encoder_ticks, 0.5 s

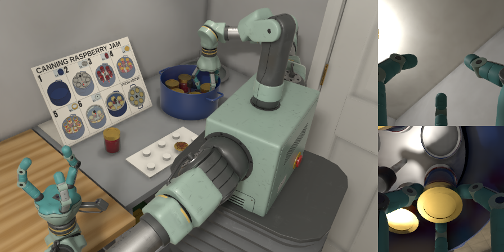R joints 101 73 -110 89 -117 99 -34, 438 -517 97, -4 -1 -100, -95 -32 5, 52, tips 0 -34 146, 28 16 146, -30 18 146. L joints 39 76 -75 122 -1 149 -27, 301 390 395, 0 0 100, 11 -99 0, 72, tips 0 43 147, 38 -22 147, -39 -22 147. Torso joints 381. Base. Camera -213 763 926, 40 -71 -58, -85 -53 6
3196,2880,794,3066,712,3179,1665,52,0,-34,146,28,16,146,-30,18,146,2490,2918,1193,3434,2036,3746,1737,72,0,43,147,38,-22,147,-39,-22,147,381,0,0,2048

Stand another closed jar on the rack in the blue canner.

3179,2880,796,3065,716,3159,1673,38,0,-32,146,25,15,146,-28,17,146,2489,2919,1193,3434,2035,3747,1736,72,0,43,147,38,-22,147,-38,-22,147,381,0,0,2048
